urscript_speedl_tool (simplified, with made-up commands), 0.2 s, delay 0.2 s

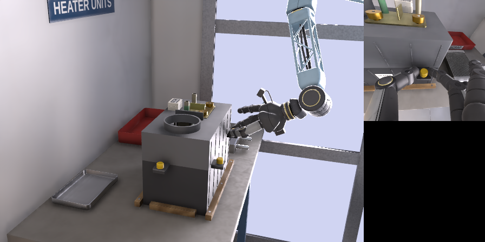R 194 484 1213, -80 49 36, 38 -5 92, 19, tips 0 -25 174, 30 111 168, 0 18 177, -30 111 168. Base. Camera 651, 1 35 94, 100 -2 0

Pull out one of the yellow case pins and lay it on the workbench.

speedl(in_tool([0.086, 0.005, -0.048, 0.00, 0.00, 0.00]), a=5)
rq_move(254)
set_thumb([0.000, 0.014, -0.005])
set_index([0.000, -0.020, 0.010])
set_middle([0.000, -0.008, -0.003])
set_ring([0.000, -0.020, 0.010])
set_base([0.000, 0.000, 0.00])
